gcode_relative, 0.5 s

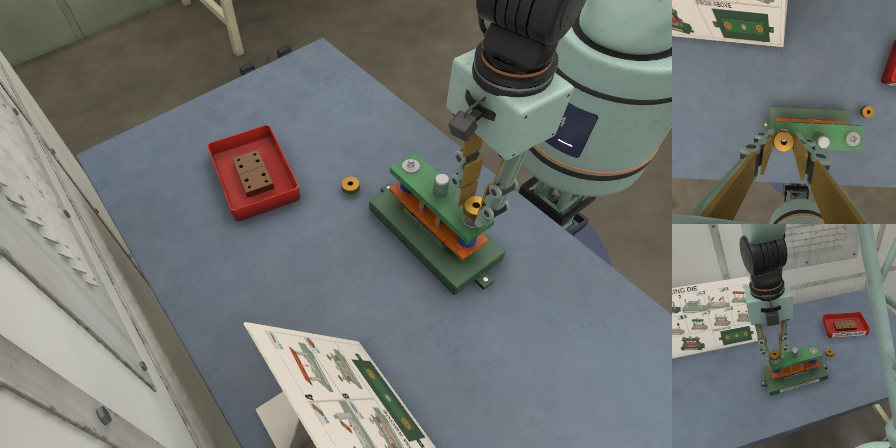R 501 95 173, 0 0 -100, -10 -100 0, 37. Base. Camera 929 376 790, -31 -50 -81, -81 59 -6

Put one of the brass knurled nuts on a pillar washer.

G91 G1 X0.3 Y0.1 Z-10.2 A0.0 B0.0 C0.0 S23.5
